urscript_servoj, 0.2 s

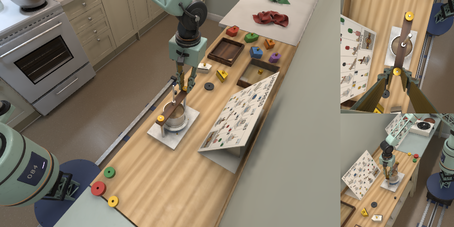R joints -26 43 89 0 48 -38, 804 374 1009, 0 0 -100, -90 44 0, 27. Torso joints 161. Base. Camera 788 -196 1626, -6 55 -83, 100 6 -3
servoj([-0.4500, 0.7582, 1.5479, -0.0013, 0.8321, -0.6647])
rq_move(216)
set_torso([0.161])
set_base([0.000, 0.000, 0.0000])

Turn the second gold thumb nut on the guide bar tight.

servoj([-0.4504, 0.7585, 1.5473, -0.0026, 0.8329, -0.3232])
rq_move(227)
set_base([0.000, 0.000, 0.0002])
